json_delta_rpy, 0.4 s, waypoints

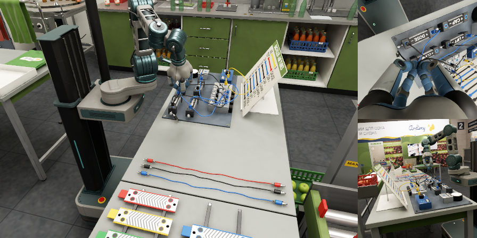R 411 -30 1022, 3 33 -94, 94 30 14, 0, tips 0 -10 158, 10 0 160, 0 9 160, -11 0 160. Base. Camera 572 -1043 1584, -14 80 -59, 99 17 -1

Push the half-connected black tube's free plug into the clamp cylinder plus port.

{"arm": {"position": {"x": -7.6, "y": 24.8, "z": -11.1}, "rotation": {"roll": 8.3, "pitch": -1.4, "yaw": 0.9}, "thumb": {"thumb_x": 0.0, "thumb_y": 11.6, "thumb_z": -6.0}, "index": {"index_x": -20.5, "index_y": 0.0, "index_z": -11.8}, "middle": {"middle_x": 0.0, "middle_y": -20.3, "middle_z": -12.4}, "ring": {"ring_x": 21.5, "ring_y": 0.0, "ring_z": -11.9}}, "base": {"forward": 0.1, "left": 0.0, "turn_left": 0.0}}
